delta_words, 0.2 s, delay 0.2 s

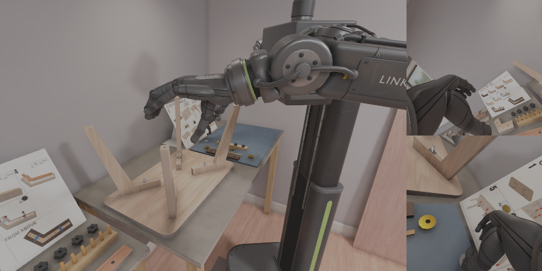R -2 546 1277, 3 100 1, -100 3 -9, 21, tips 13 16 90, 14 62 91, 5 37 62, -8 34 55, -18 33 50. L -48 125 344, -51 85 12, 83 52 -20, 67, tips 12 1 105, 17 -79 106, 3 -79 105, -11 -79 102, -23 -80 90. Base. Camera 605, 0 39 92, 100 1 0

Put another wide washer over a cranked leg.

R right 12 down 26 away 28 tipnear 1 cw 1 tipleft 3 open 1t500499500i500500500m500500500r500500500l500500500 L right 0 tipaway 0 open 1t500500500i500500500r500500500l500500500 B500500500
